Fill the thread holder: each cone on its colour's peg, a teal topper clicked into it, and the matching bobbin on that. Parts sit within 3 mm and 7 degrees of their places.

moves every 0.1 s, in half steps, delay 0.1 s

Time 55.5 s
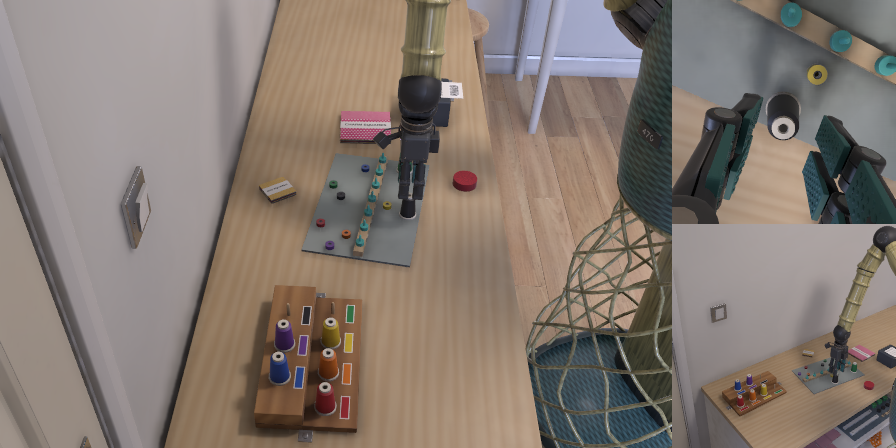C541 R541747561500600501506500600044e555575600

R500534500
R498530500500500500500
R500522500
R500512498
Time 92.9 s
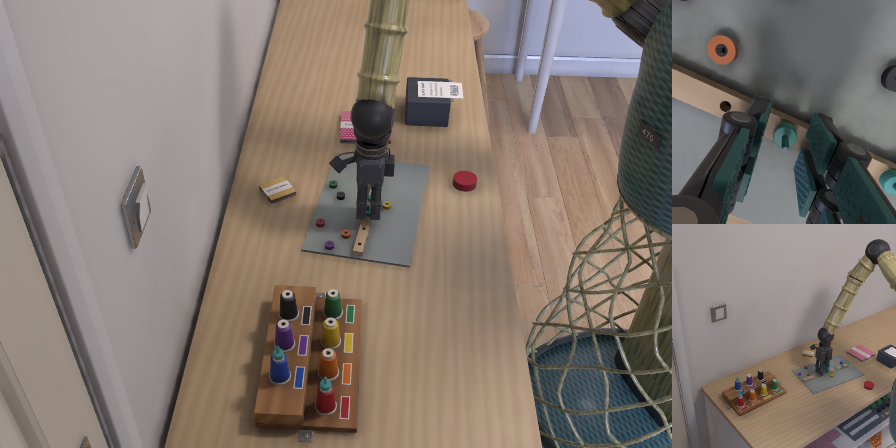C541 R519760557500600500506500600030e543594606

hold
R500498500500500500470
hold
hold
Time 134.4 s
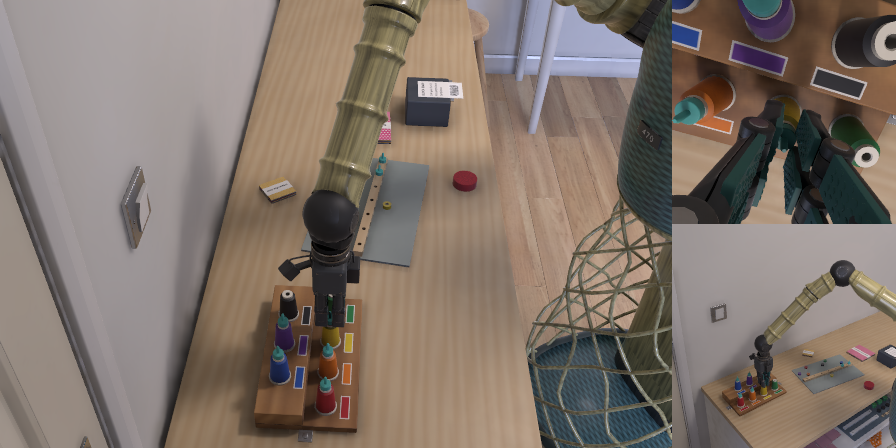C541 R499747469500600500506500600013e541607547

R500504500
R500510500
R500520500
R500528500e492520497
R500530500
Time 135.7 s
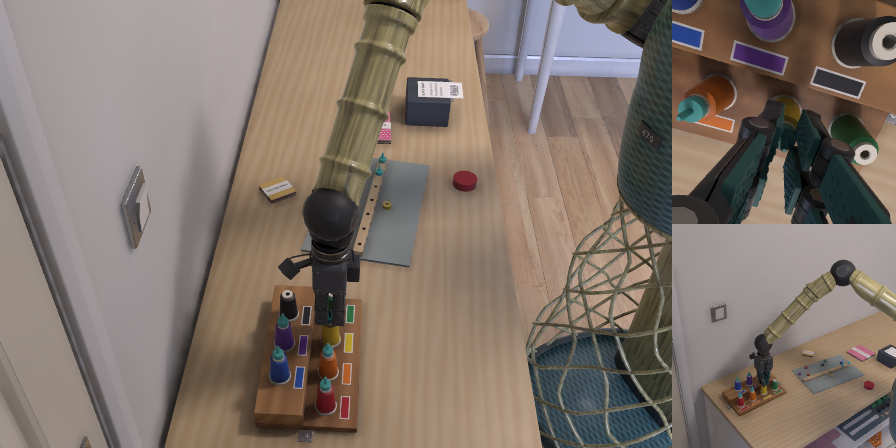C541 R499746469500600500506500600012e541607548

R500500500
hold
hold
hold
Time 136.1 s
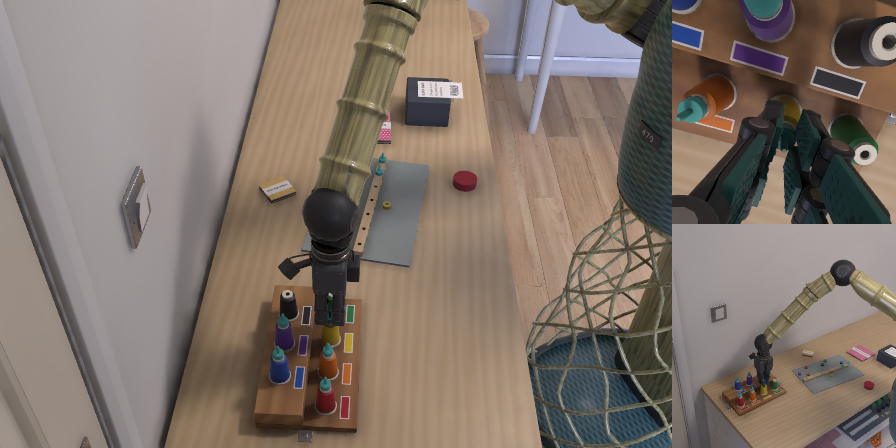C541 R499746469500600500506500600012e541607548

R502498502
hold
hold
R500500500
hold
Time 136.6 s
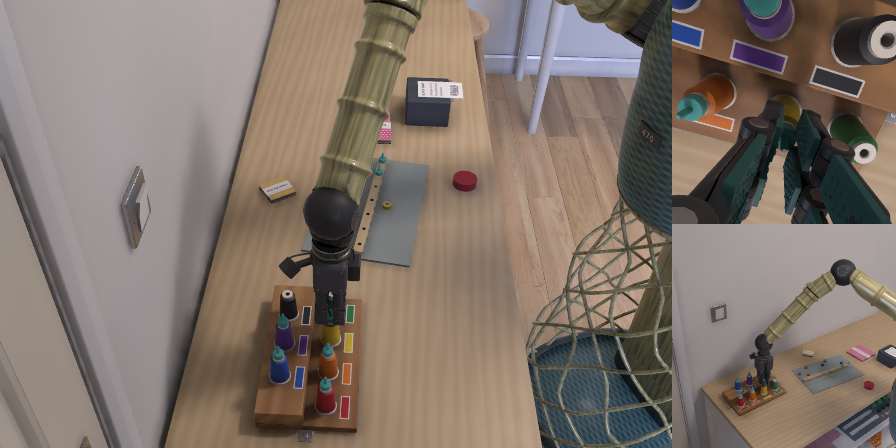C541 R499746469500600500506500600012e541606548

R500502500
R500506500
R500508500500500500514
hold
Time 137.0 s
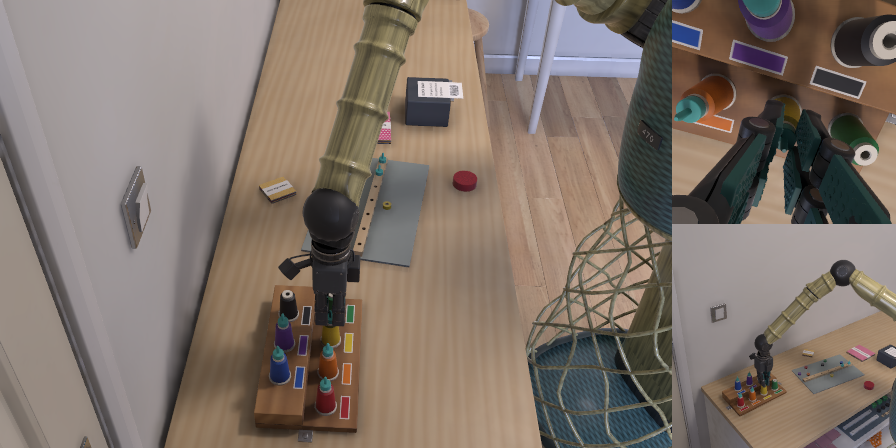C541 R499747469500600500506500600012e541607548

hold
R502500500
hold
hold
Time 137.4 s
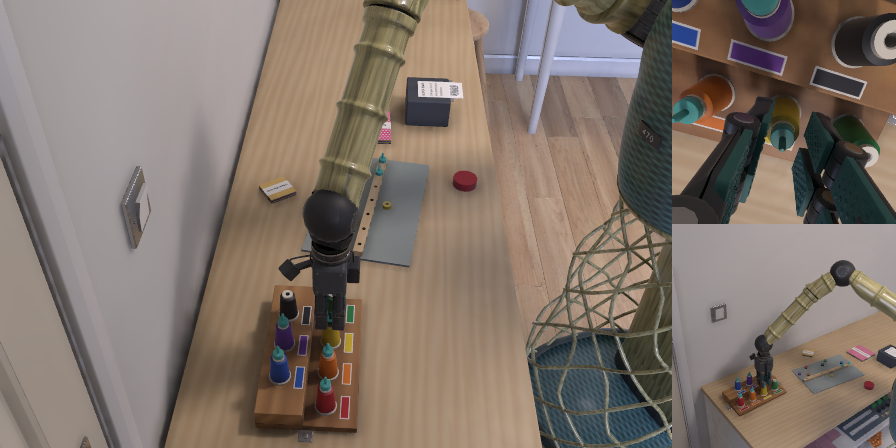C541 R499748469500600500506500600027e541607548

hold
R500476500
R501452506e508470519
R508450535e507458541
R517464568e507452559
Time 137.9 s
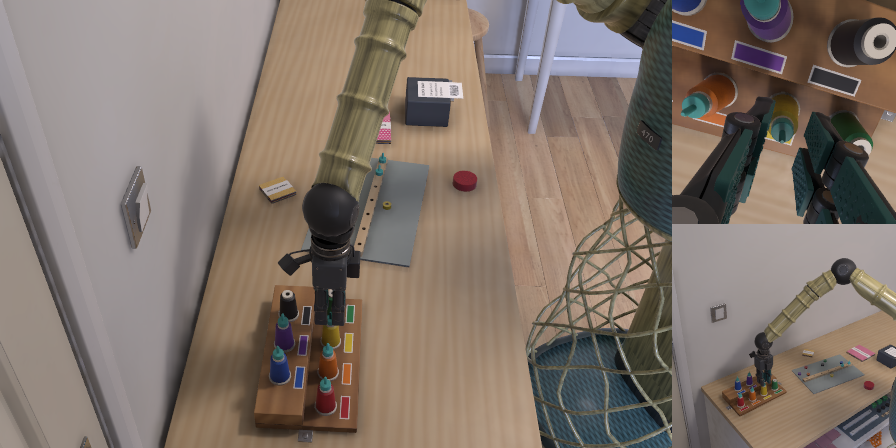C541 R499741471500600500506500600027e543602552

R520482593e507454567
R523496601500500500503e506460569
R523504603e505468567
R523508603e507472565
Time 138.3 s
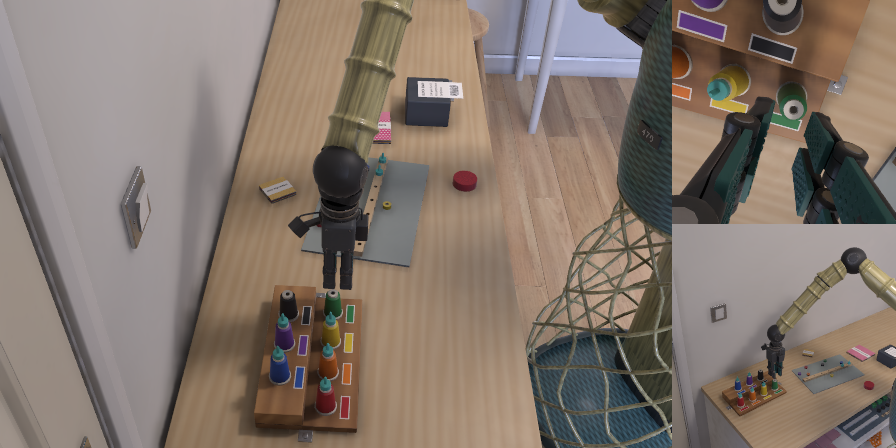C541 R504738491499600500506500600030e544592567

R523510603e507474563
R523510601e507476561
R523508601502500498500e509478561
R523508603e511480562
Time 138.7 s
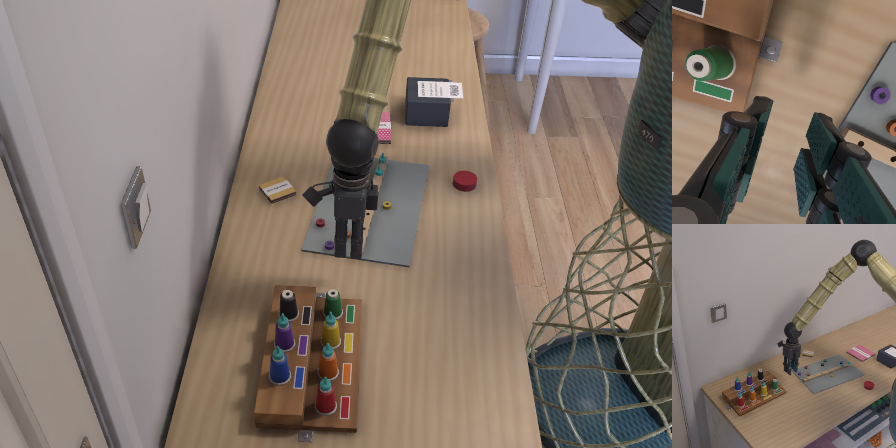C541 R508740513499600500506501600030e546587580

R525510603e511482562
R523510603e513482560
R523510601e513484560
R523510601e515486560
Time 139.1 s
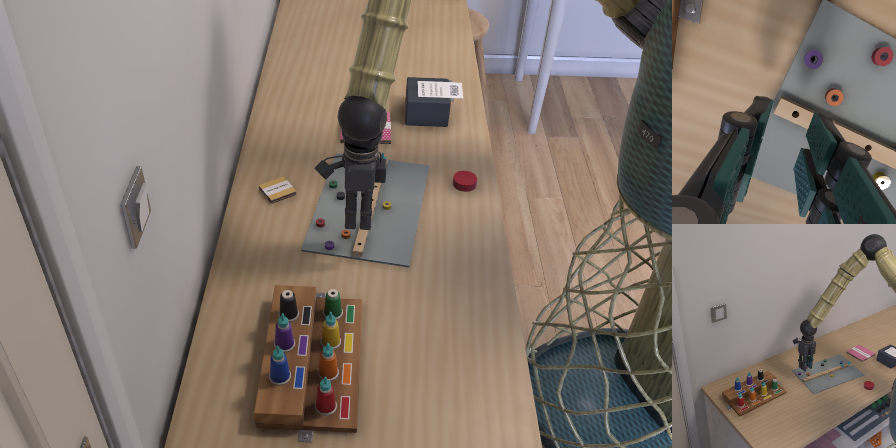C541 R513742532500600500506500600030e548584591

R523510601e515488560
R523510601e517488560
R523510603e517490560
R523510603e519492561
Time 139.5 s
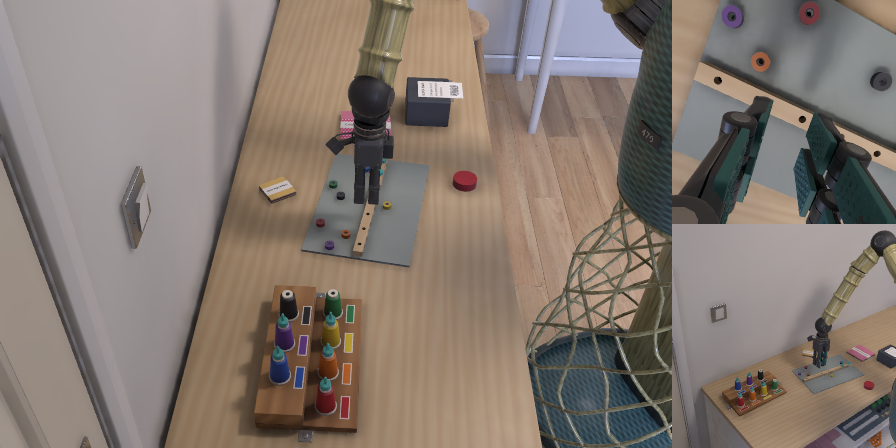C541 R518744555500600500506500600030e552581604

R523510601e519494561
R523512601e520496557
R521514597e518500556
R520516589e517504550
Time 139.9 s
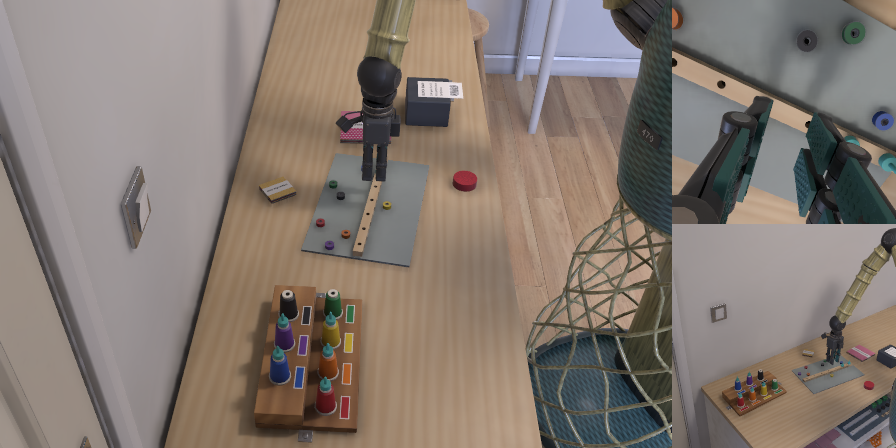C541 R523747580500600500506500600030e557580622

R516520570e508504533
R511524547e498510514
R504514523
R501504506
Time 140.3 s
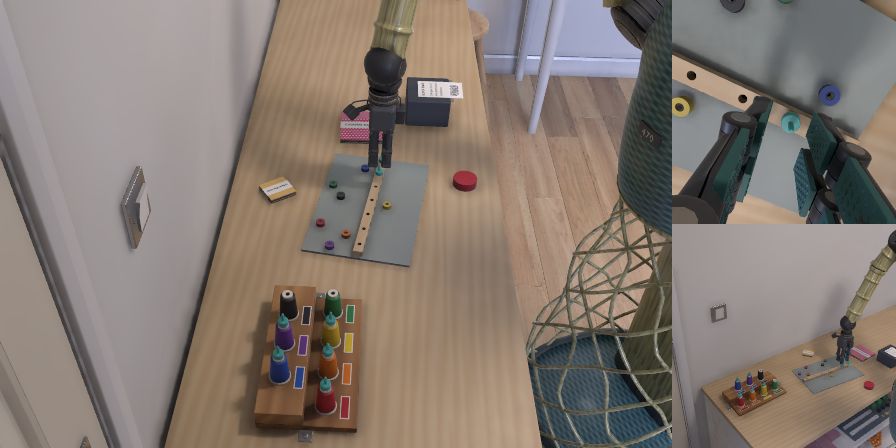C541 R526751593500600500506500600030e558582627

hold
hold
hold
hold
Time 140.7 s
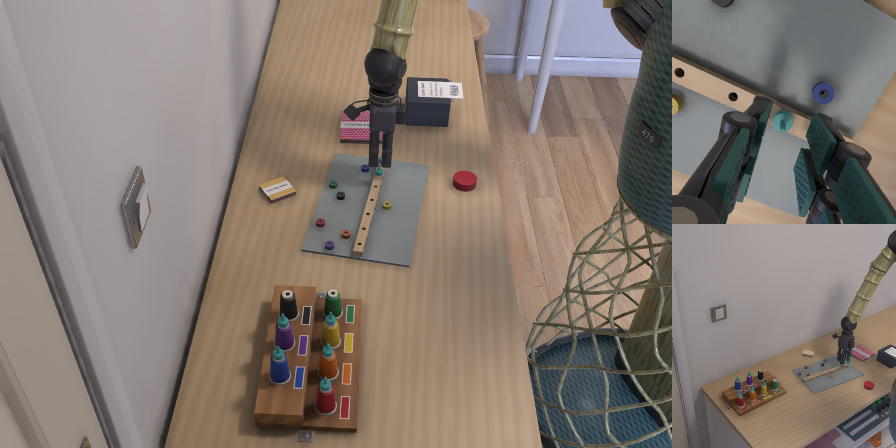C541 R526751594500600500506500600030e558582627

R500500498
R500500498
hold
R500500498
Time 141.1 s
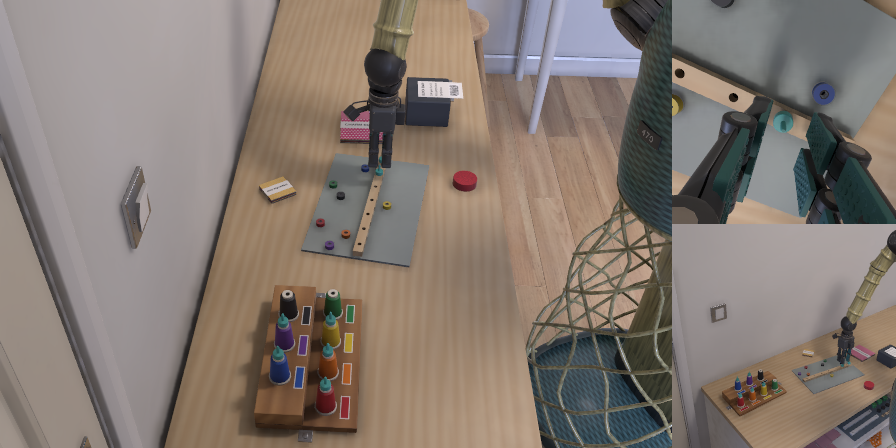C541 R526752593500600501506499600030e558582626

hold
hold
R500514500
R502528500
R502532500
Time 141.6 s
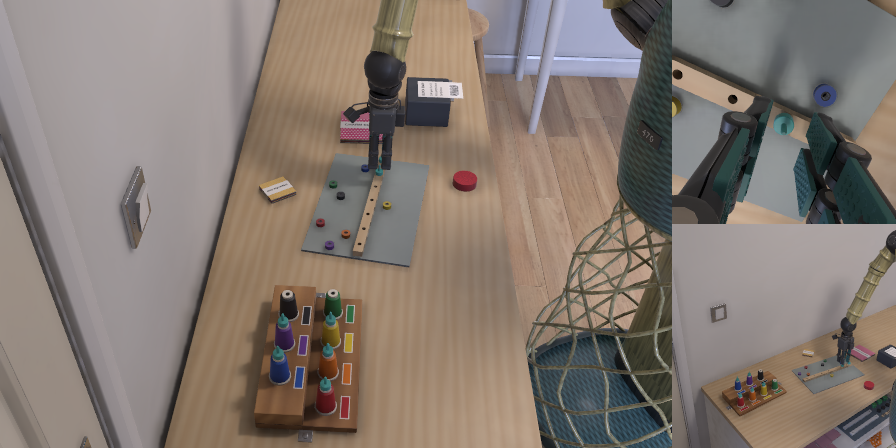C541 R526754593500600500506500600030e557582625

R500528498
R500520498
R500512500
hold
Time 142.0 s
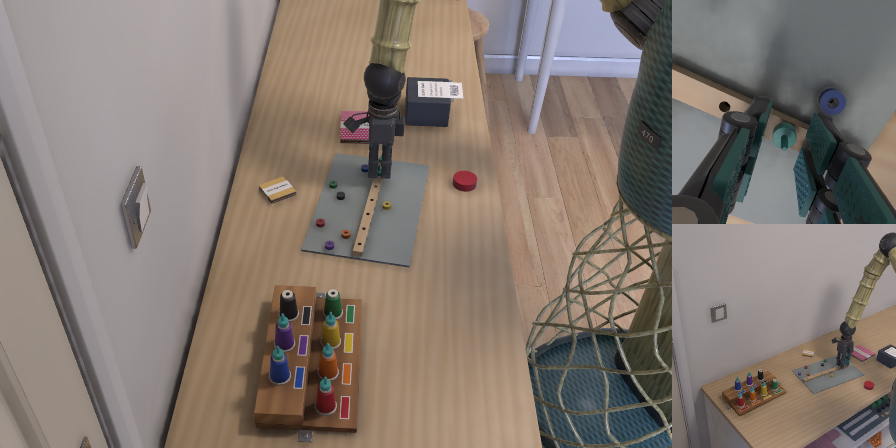C541 R526760593500600500506500600030e552586619

hold
R500498498500500500470
hold
hold
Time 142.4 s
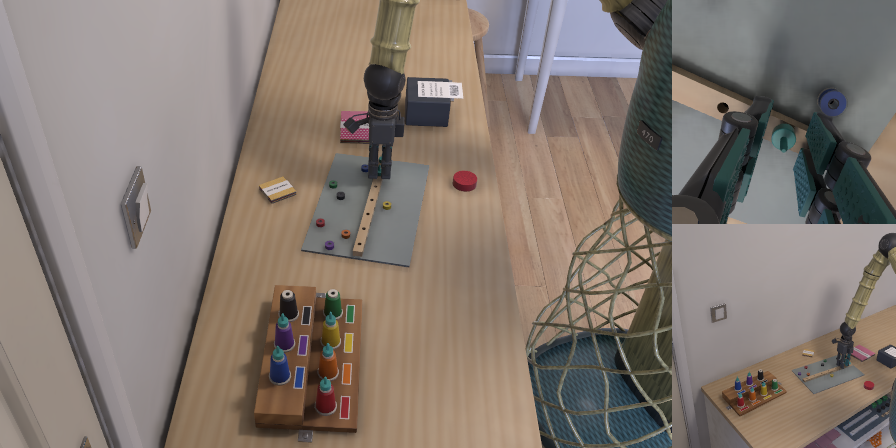C541 R526760593500600500506500600014e552587619

R500500500
hold
hold
hold
R500476500e517486528
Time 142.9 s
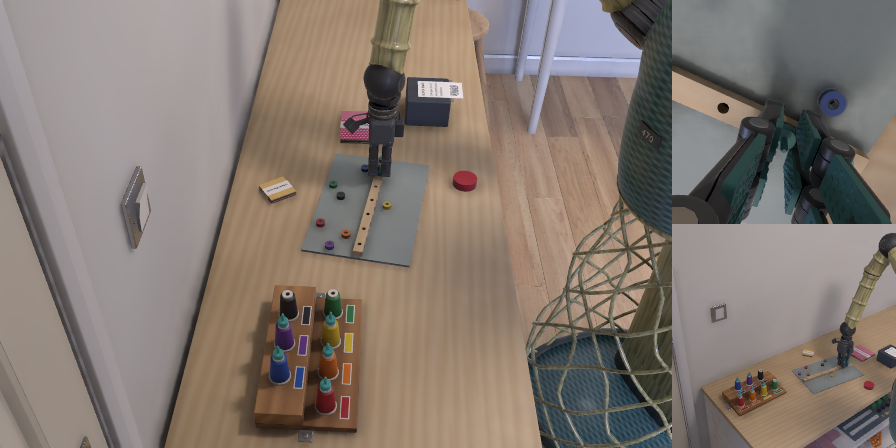C541 R526760593500600500506500600013e552587619

R500450496e535472544
R494436477e540466539
R485436456
R472450428500500500500
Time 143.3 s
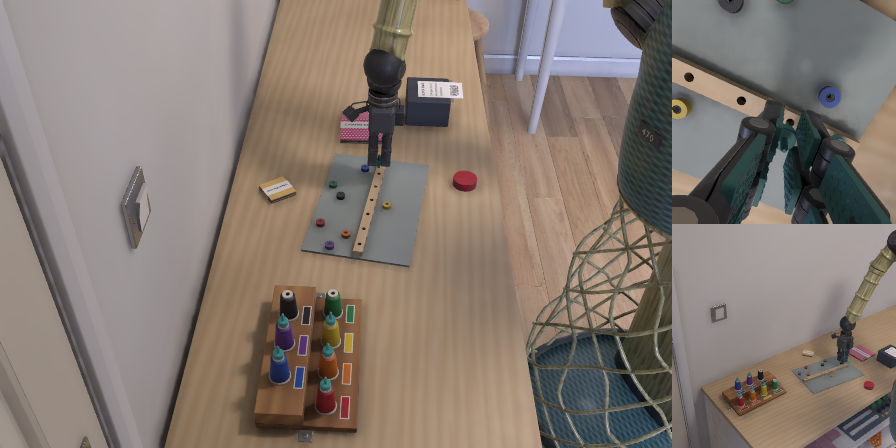C541 R525749590500600500506500600013e557582626

R464468411
R463480403e477506455
R461484403e475512457
R461486403e475514451
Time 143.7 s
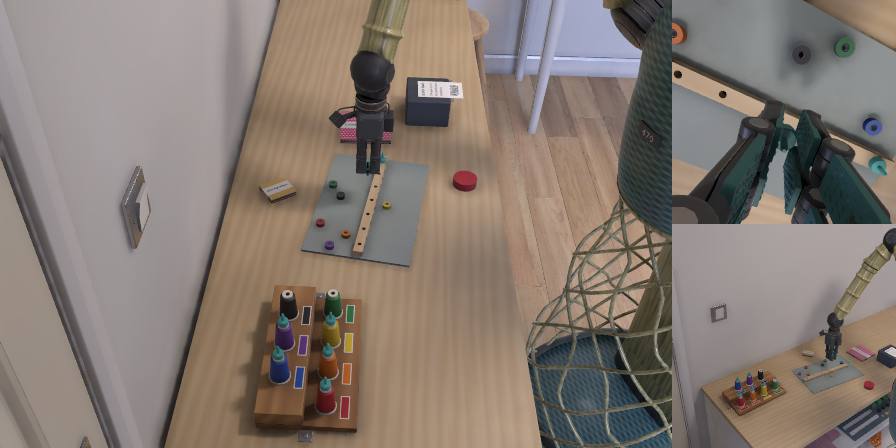C541 R516742569500600501506499600013e555580616

R461488401e476514447
R461488401e476514445
R461486401e476516445
R462486403e478518443
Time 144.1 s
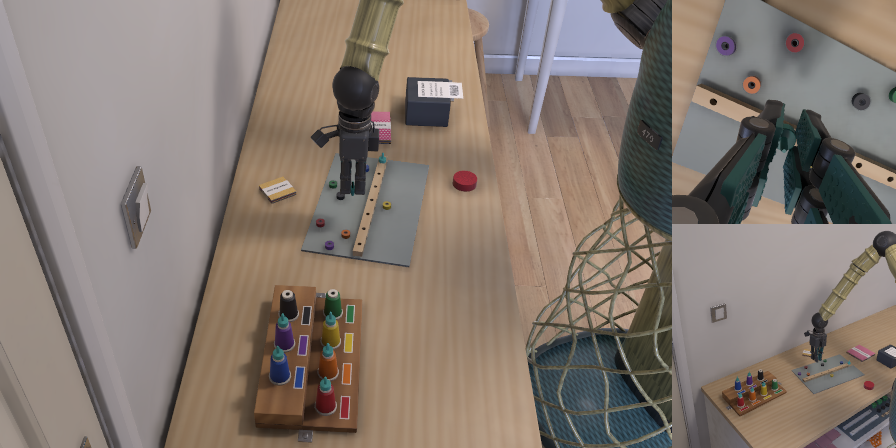C541 R508739548500600501506499600013e550583604

R462488403e478520441
R461488403e480522441
R460488403e480522441
R460488403e483524440
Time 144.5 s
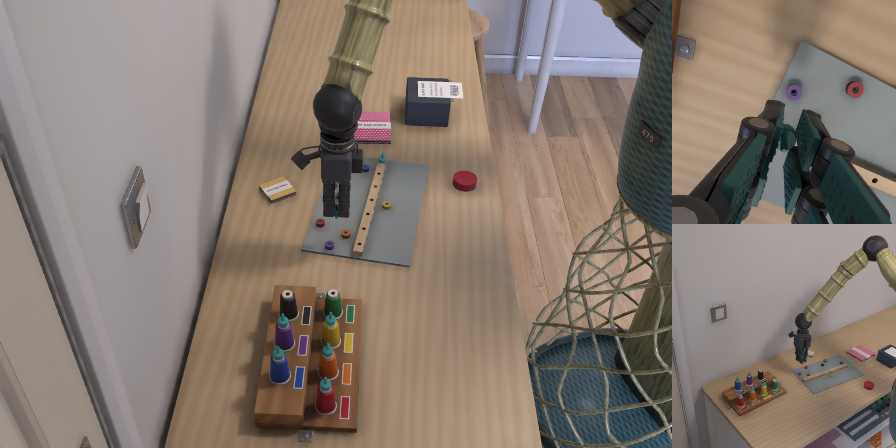C541 R499737527500600501506499600013e545588591

R461486403e483526438
R463488403e485528438
R461486401e485530438
R461490403e485534436
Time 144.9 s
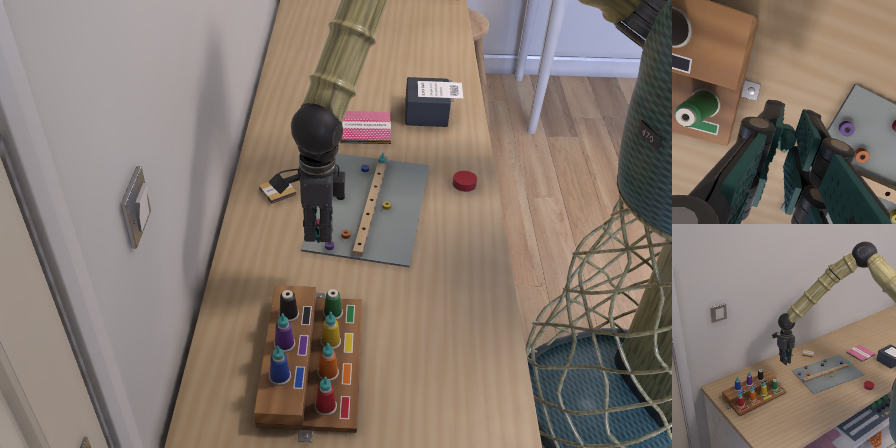C541 R491734505500600501506499600013e542594578

R461490403e487534432
R462494405e489538432
R466498412e491540437
R474506431e492538449
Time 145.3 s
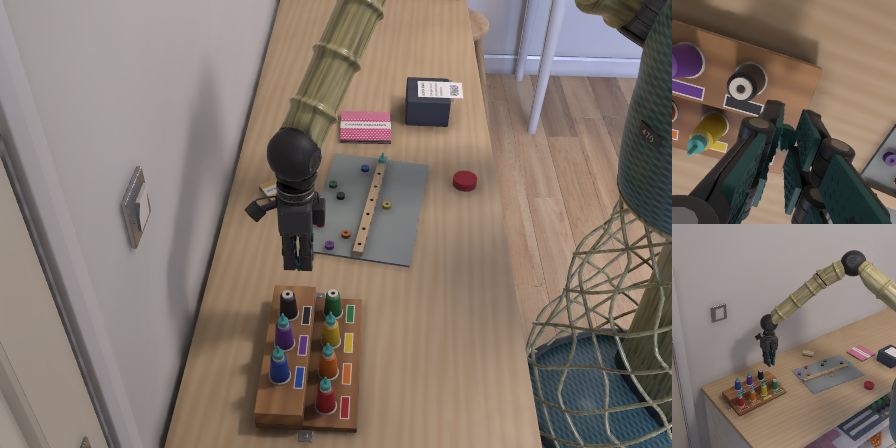C541 R483733487500600501506499600013e540600567

R481512452
R491510477
hold
hold
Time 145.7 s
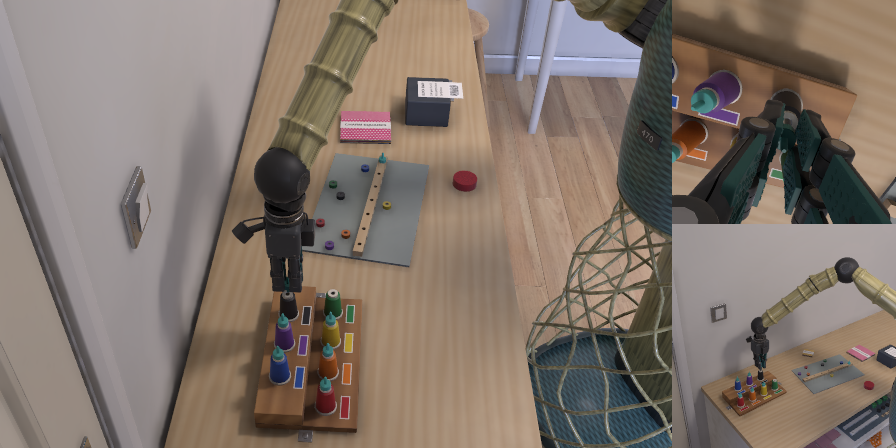C541 R480735478500600500506500600013e538607558

hold
hold
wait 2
R500500502
hold
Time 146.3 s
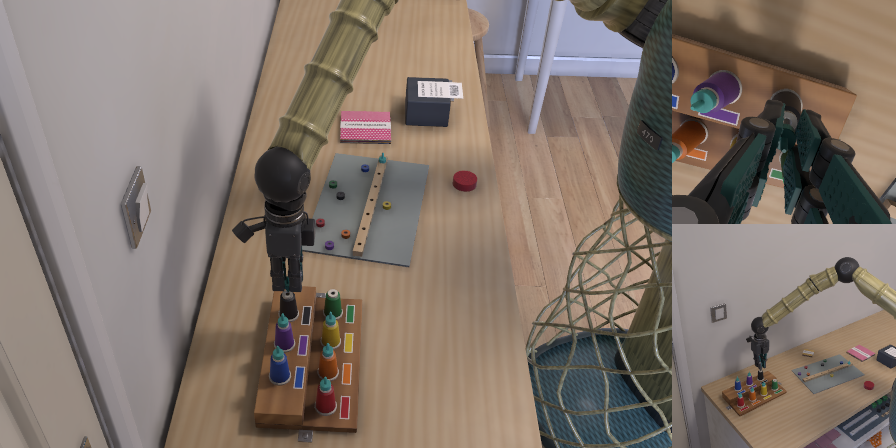C541 R480735479500600500506500600013e538607558

hold
hold
R498504500
R498510500
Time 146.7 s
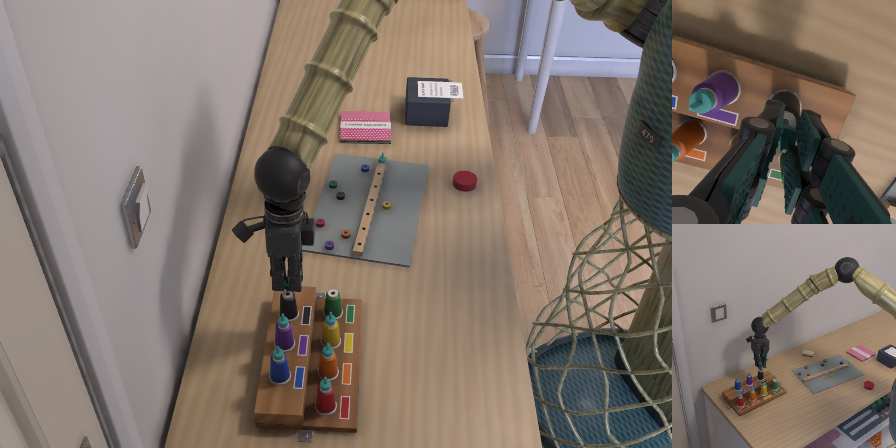C541 R480735479500600500506500600013e538607558

R498516500
R500518500502500500500
R500520500
R500522500500500500500
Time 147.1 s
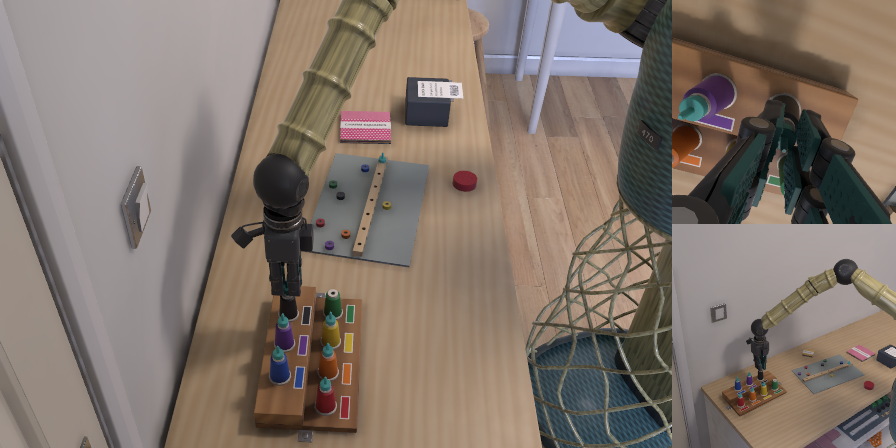C541 R479739479500600501506499600013e538609557

R500526500
R500528500
R500530500
R500528500
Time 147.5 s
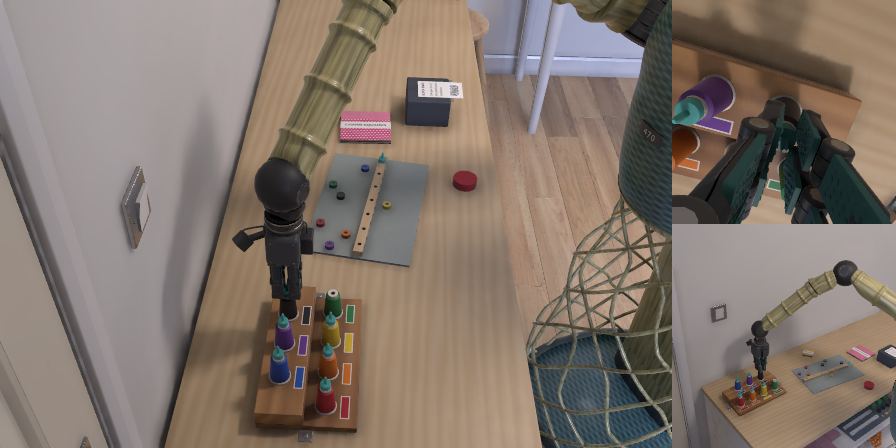C541 R479740479499600500506500600012e537611556

R500518500
R500506500e497504506
R500498500
R500492500
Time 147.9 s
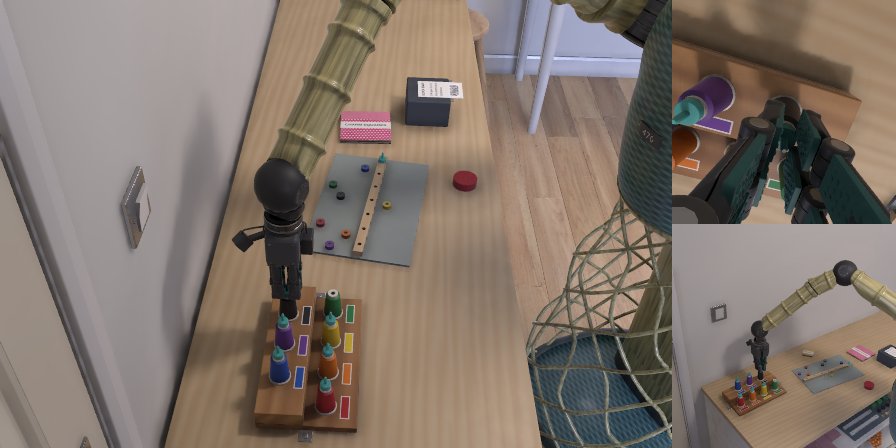C541 R479740479500600501506499600012e537610557

R502490500
hold
R500498500
hold
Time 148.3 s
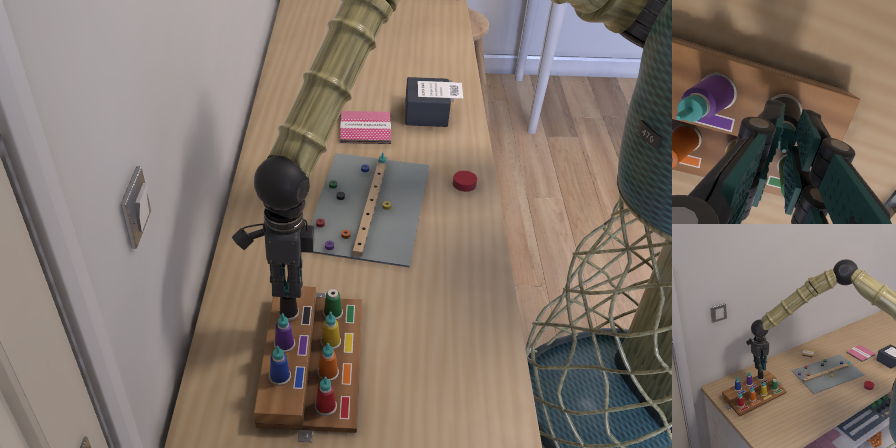C541 R480739479500600501506499600012e537610557

hold
hold
R500504500
R500508500500500500514
R500508500
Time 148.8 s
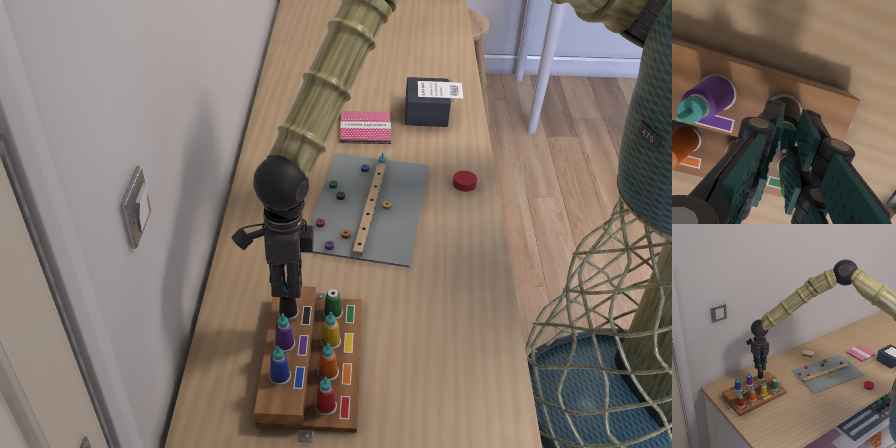C541 R479740479500600501506499600012e537610557

hold
hold
hold
hold
R502474500
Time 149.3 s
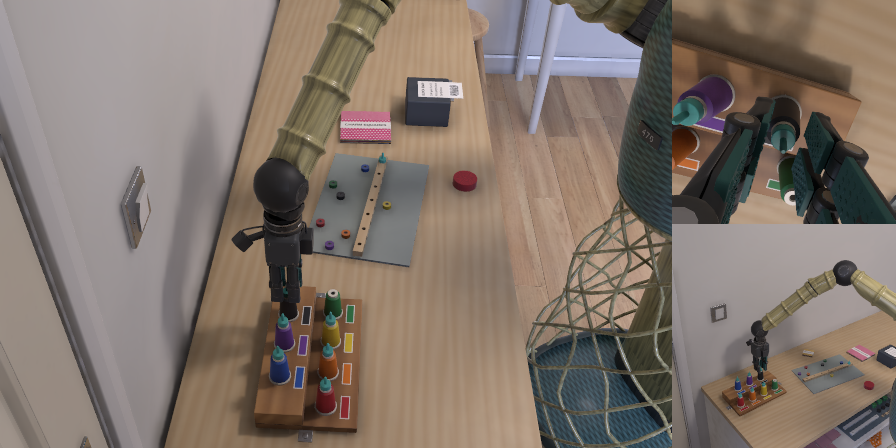C541 R479740479500600501506499600027e537610557

R505450509
R518450540
R530468576500500500503e511448566
R538490597e509452578
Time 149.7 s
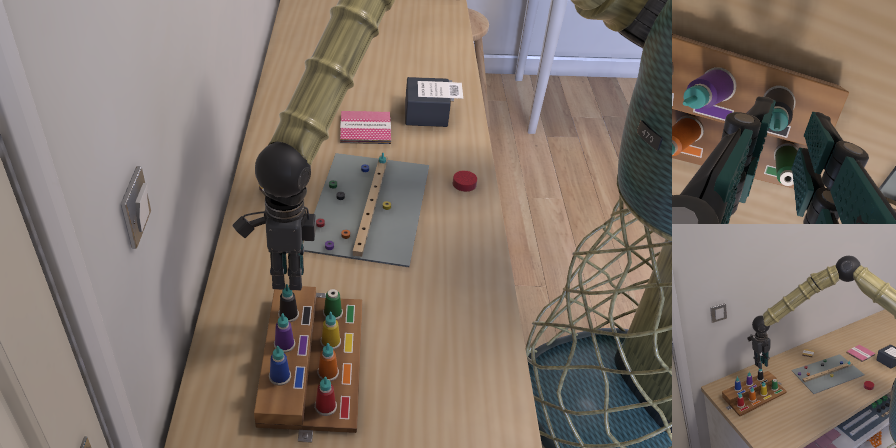C541 R481733482500600501506499600027e539604561

R539504605e511458578
R541512603e512466572
R541514601e512470570
R543516603e515472568
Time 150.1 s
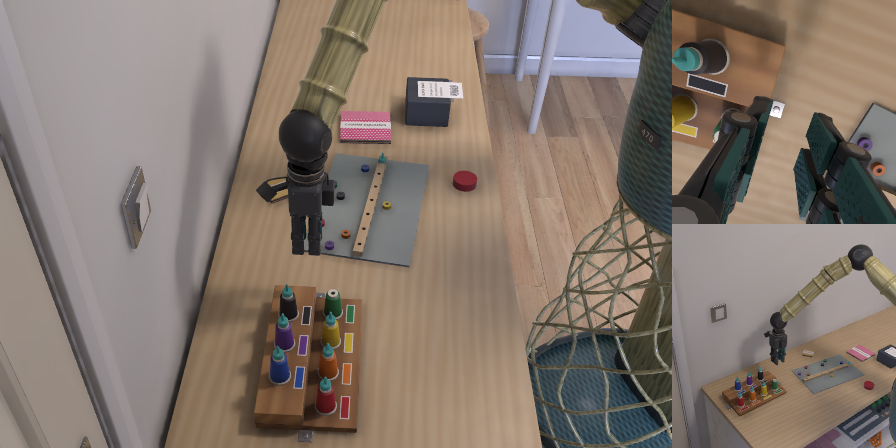C541 R489733504499600500506500600030e542594577

R541516605e517474568
R541516605e517476566
R541514603e517478564
R541514601e519480563
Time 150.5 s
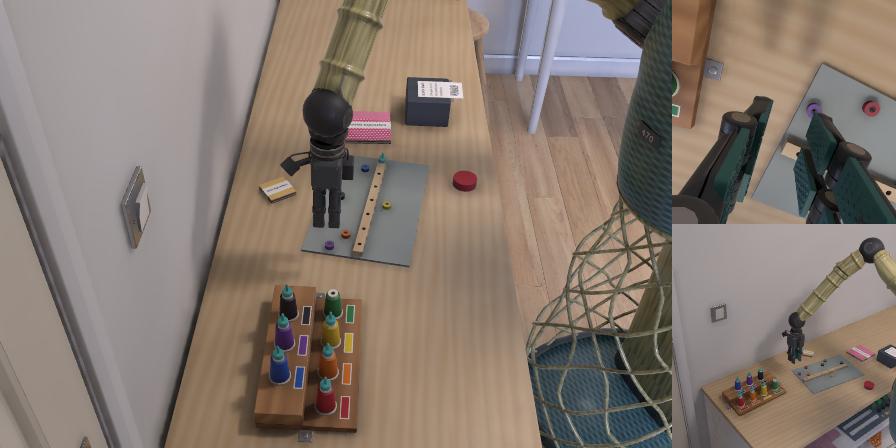C541 R499736530499600500506500600030e546587596

R541516601e519484563
R541516603e521484561
R541516603e523486561
R541514603e524488559
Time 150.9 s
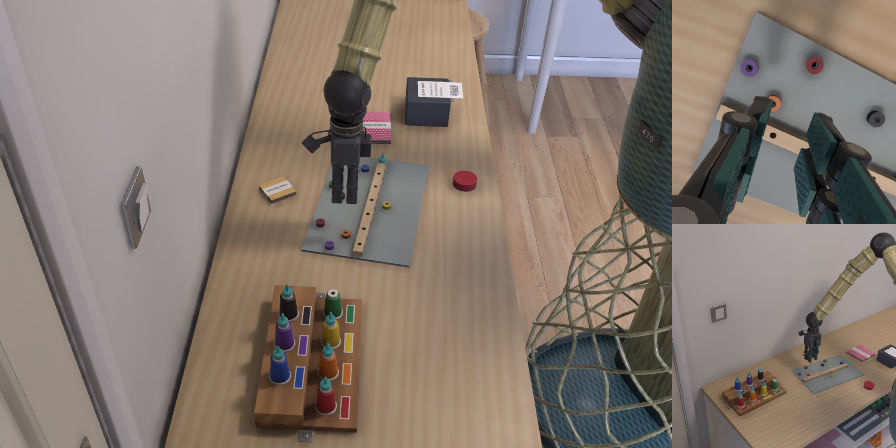C541 R507739549500600500506500600030e550584606

R541516601e524488559
R539516601e524490557
R539516603e526492557
R541516603e528494557
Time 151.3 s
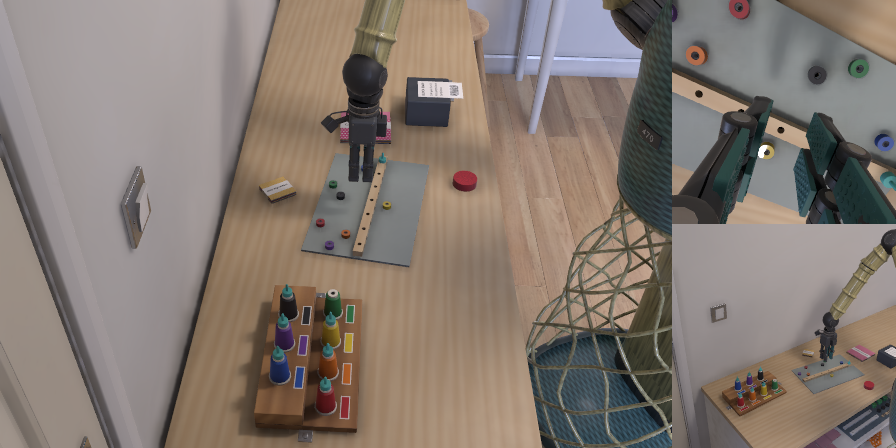C541 R516743572500600500506500600030e555581620

R541516603e528496555
R539520599e524498551
R536522591e519502544
R528526572e509506529
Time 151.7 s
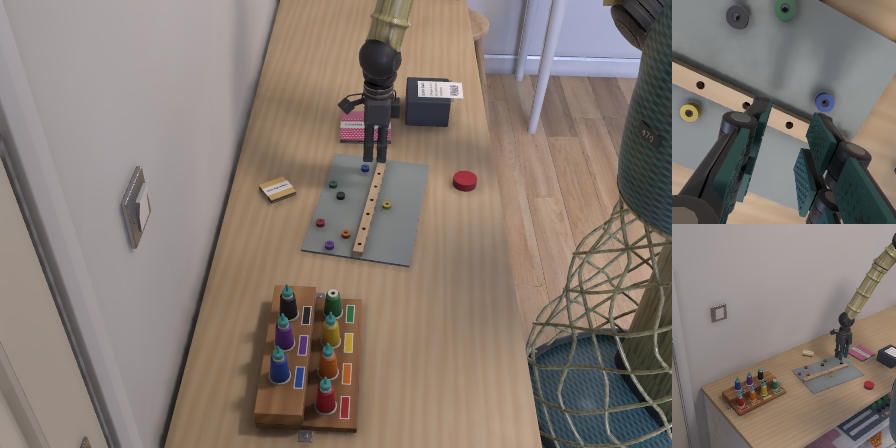C541 R524747594500600500506500600030e561581633

R519526548e499510512
R509518525
hold
hold
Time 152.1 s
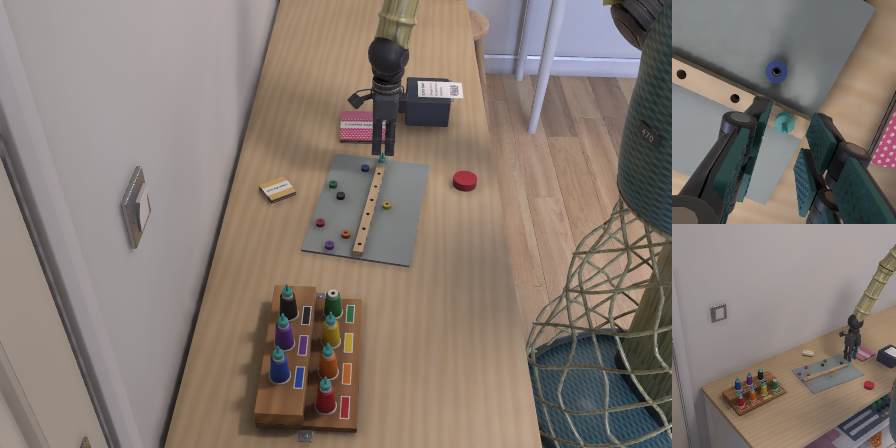C541 R529752606500600500506500600030e563582638

hold
hold
hold
R500512498
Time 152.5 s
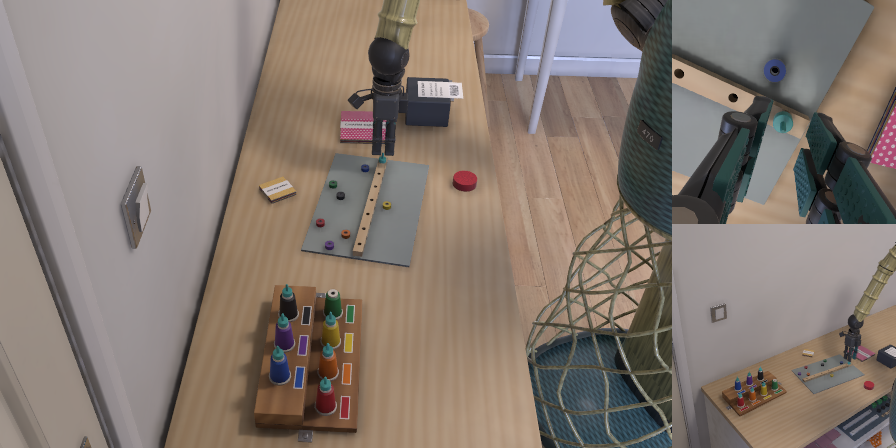C541 R529752606500600501506499600030e562582637

R502526498
R500532498
R500528498
R502520500
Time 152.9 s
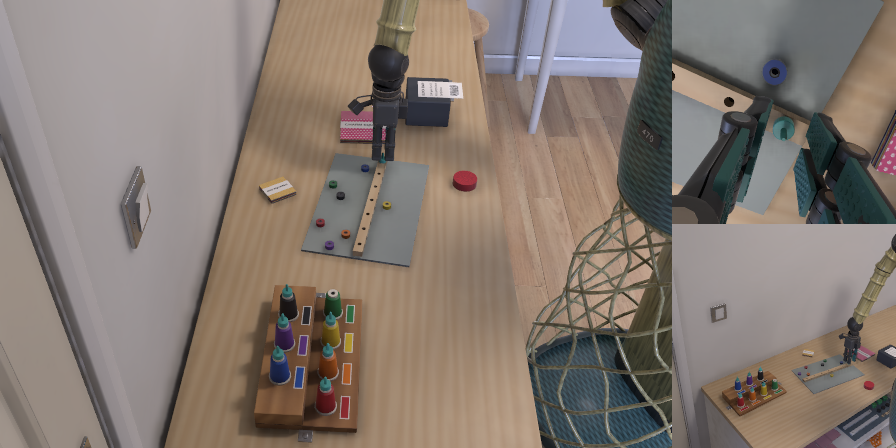C541 R529757605500600501506499600030e557586632

R502512500
hold
hold
R500500500500500500470
